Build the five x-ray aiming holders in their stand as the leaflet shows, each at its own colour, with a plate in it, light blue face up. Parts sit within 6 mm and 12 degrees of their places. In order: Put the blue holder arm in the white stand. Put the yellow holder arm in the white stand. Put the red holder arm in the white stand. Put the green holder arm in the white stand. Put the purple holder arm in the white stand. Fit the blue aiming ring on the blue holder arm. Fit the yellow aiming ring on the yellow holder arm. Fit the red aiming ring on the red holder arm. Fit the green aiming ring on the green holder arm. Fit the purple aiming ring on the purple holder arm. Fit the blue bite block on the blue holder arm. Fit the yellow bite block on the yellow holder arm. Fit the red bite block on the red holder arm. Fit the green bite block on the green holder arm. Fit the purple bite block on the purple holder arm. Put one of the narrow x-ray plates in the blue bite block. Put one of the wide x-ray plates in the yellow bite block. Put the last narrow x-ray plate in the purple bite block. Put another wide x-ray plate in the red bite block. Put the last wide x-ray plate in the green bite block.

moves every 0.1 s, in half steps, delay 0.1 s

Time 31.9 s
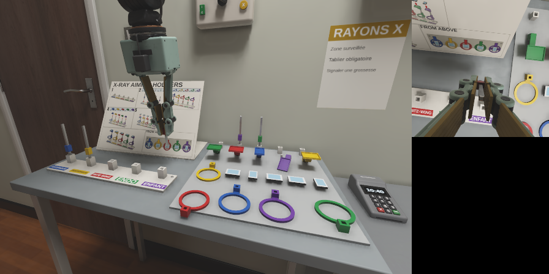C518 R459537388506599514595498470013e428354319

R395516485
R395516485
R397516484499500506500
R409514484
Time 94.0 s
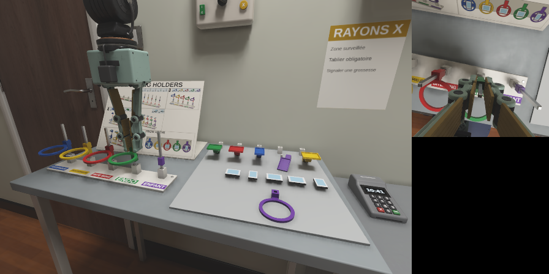C518 R446545377500600502597500476015e425356325

hold
hold
hold
R500502500500500500517
hold
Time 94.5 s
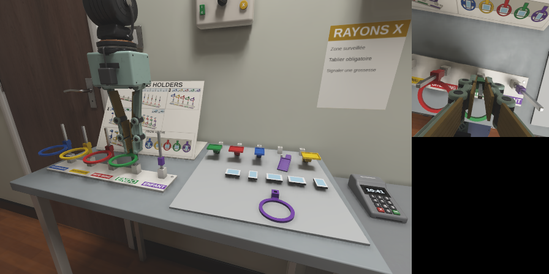C518 R446545377500600502597500476015e425356325

hold
hold
hold
hold
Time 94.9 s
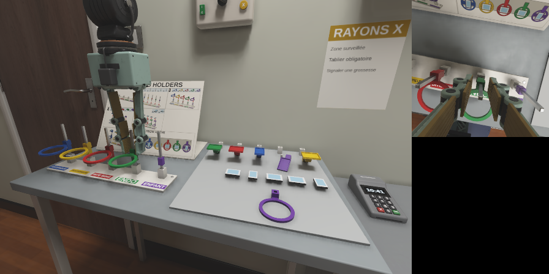C518 R446545377500600502597500476032e425356325

R498492494
R495478481
R496460462
R501446446
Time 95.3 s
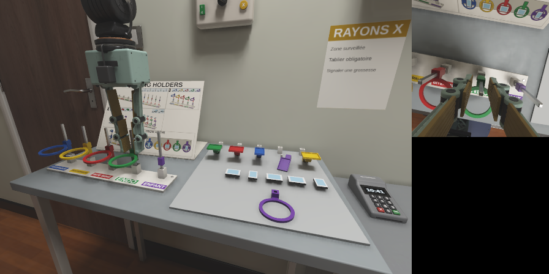C518 R446542374500600502597500476032e423353319

R518442435498500501500
R544450433
R570468443
R587486455494502499500
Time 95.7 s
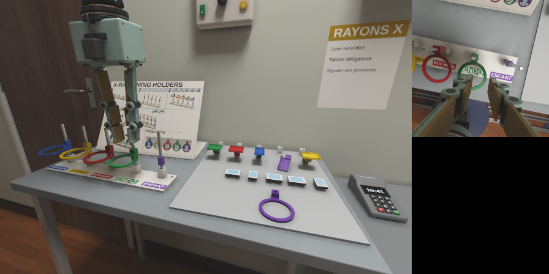C518 R452530360500600504597501476032e422346301

R598506472
R602518482
R603524486
R604524490496502495500
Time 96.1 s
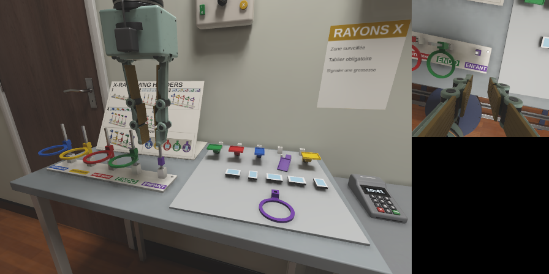C518 R473532354498600502597502476032e435349302

R604526490
R603526489
R603526489
R603526489498502494500
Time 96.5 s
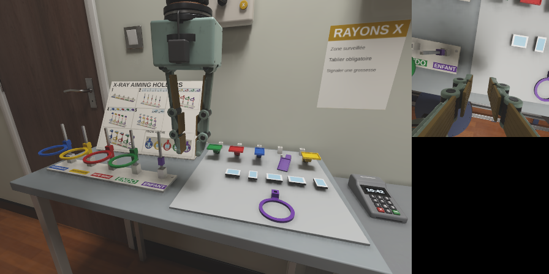C518 R498537351498600502597503475032e451355306

R604526490
R605526489
R604530487
R601532490
